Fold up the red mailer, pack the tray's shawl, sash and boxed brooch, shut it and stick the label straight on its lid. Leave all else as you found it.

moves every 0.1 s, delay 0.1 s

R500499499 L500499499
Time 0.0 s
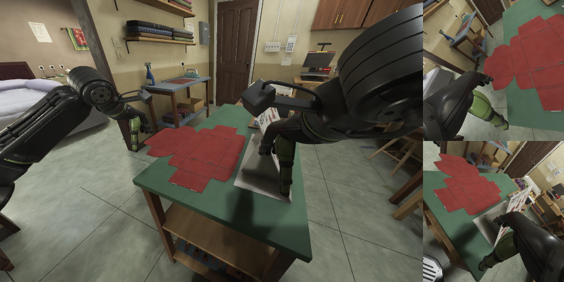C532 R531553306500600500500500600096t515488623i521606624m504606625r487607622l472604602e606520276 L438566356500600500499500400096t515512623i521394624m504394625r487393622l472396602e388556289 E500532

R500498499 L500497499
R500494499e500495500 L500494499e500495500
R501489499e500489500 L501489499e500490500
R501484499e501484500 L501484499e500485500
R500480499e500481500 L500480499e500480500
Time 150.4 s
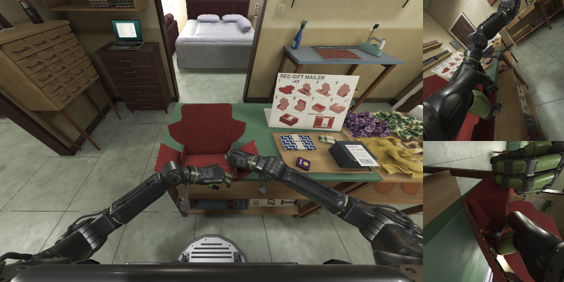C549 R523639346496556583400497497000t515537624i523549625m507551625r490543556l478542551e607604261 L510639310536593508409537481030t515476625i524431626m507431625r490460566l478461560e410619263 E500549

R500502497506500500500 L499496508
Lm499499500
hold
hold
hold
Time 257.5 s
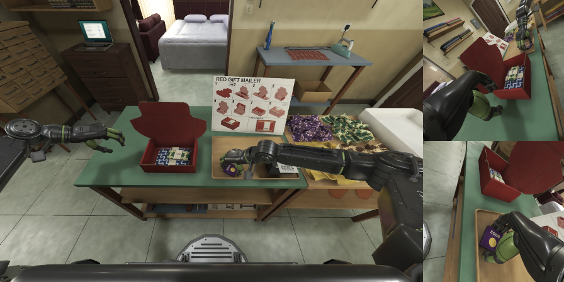C549 R521645331500600500415500553057t515509625i521581625m505581625r488582622l473582611e607575288 L403612338528595516418532452040t515481625i524426625m506426625r490460566l479461560e371581248 E500549

Rt500504500i500495500m499495500r500495500l499508498
Rt500504500i500495500m500495500r500495500
Rt500501500i500499500m501500500r500495500
Rt500506500i500498500m501500500r500499500
Rt500511499i500496499m500499499r500499500
Rt500513498i500495499m500497499
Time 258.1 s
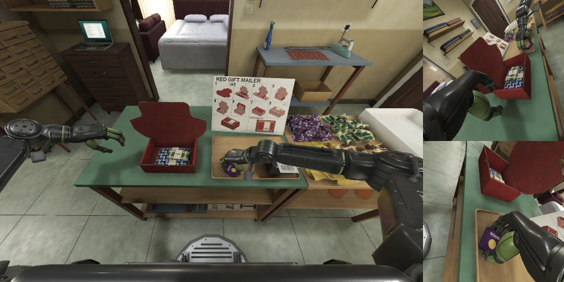C549 R521645331500600500415500553052t515510625i521577625m505578625r487577622l472590609e607575288 L403612338528595516418532452040t515481625i524426625m506426625r490460566l479461560e371581248 E500549

Rt500513498i500494499m500496499
Rt500512499r500498499
Ri500493499
hold
hold
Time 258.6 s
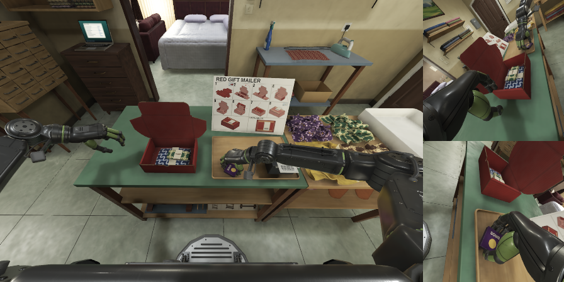C549 R521645331500600500415500553051t515512624i521577625m504578625r487578621l472590609e607575288 L403612338528595516418532452040t515481625i524426625m506426625r490460566l479461560e371581248 E500549

hold
R501487499
R501474499
R500467499
R500465499
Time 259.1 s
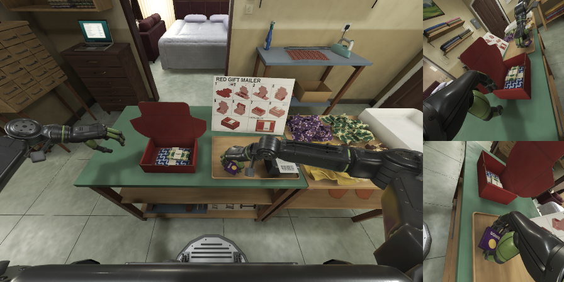C549 R520637331500600500415500553051t515512624i521577625m504578625r487578621l472590609e609572288 L403612338528595516418532452040t515481625i524426625m506426625r490460566l479461560e371581248 E500549

R501464499
R499466501500502500500
R489478505500508500500
R479490511500515500500e481501518
R474497513500519500500e475506521
